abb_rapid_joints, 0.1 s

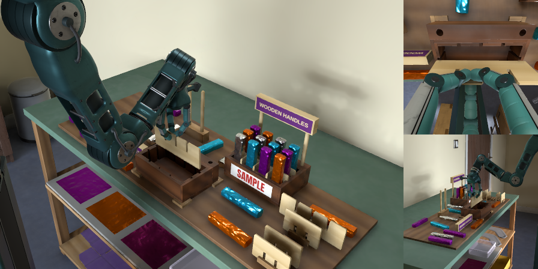R joints -38 13 109 30 -99 139, 347 272 153, -4 -7 -100, 1 -100 7, 2, tips 0 -7 151, 6 3 152, -12 7 153. Torso joints 766. Base. Camera 141 -757 834, 23 81 -55, 97 -26 2
MoveAbsJ [-38.0,13.4,109.4,29.7,-98.9,139.4], vmax, fine, tool0;
g_MoveTo 2.1;
Set_thumb [0.0,-7.2,151.2];
Set_index [6.1,3.5,151.5];
Set_middle [-11.9,6.9,153.4];
Set_torso [765.6];
Set_base [0.0,0.0,0.0];

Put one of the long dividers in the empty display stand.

MoveAbsJ [-38.1,13.7,108.4,29.5,-98.9,139.1], vmax, fine, tool0;
g_MoveTo 0.5;
Set_thumb [0.0,2.5,145.8];
Set_index [-8.6,-4.7,141.6];
Set_middle [7.7,-3.9,141.6];
Set_base [0.1,0.0,0.0];
